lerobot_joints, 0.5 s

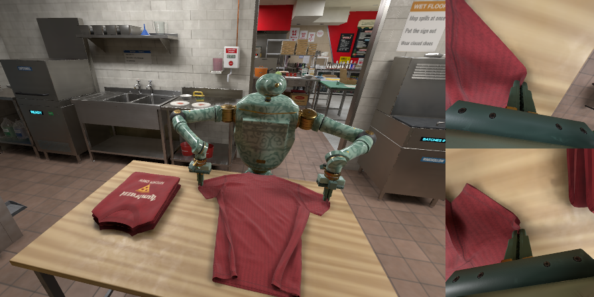R joints 105 65 -110 115 -124 83 27, 469 -315 815, 8 1 -100, 1 -100 -1, 3. L joints 80 70 -80 118 103 -97 -101, 455 332 819, 9 1 -100, -1 100 1, 3. Torso joints 233. Base. Camera 1337 -24 1467, -88 -17 -43, -20 98 2
{"right_j1.pos": 105.0, "right_j2.pos": 65.0, "right_j3.pos": -109.8, "right_j4.pos": 115.2, "right_j5.pos": -124.2, "right_j6.pos": 83.1, "right_j7.pos": 27.4, "right_grip.pos": 2, "left_j1.pos": 80.3, "left_j2.pos": 69.6, "left_j3.pos": -80.1, "left_j4.pos": 118.2, "left_j5.pos": 103.2, "left_j6.pos": -97.2, "left_j7.pos": -100.9, "left_grip.pos": 3, "t1.pos": 232.8, "forward.pos": 0.0, "left.pos": 0.0, "turn_left.pos": 0.0}

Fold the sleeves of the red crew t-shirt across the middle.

{"right_j1.pos": 104.8, "right_j2.pos": 65.0, "right_j3.pos": -110.0, "right_j4.pos": 115.1, "right_j5.pos": -124.4, "right_j6.pos": 82.9, "right_j7.pos": 27.5, "right_grip.pos": 1, "left_j1.pos": 85.4, "left_j2.pos": 70.1, "left_j3.pos": -78.4, "left_j4.pos": 122.4, "left_j5.pos": 109.1, "left_j6.pos": -103.3, "left_j7.pos": -95.2, "left_grip.pos": 1, "t1.pos": 232.7, "forward.pos": 0.1, "left.pos": 0.0, "turn_left.pos": 0.0}
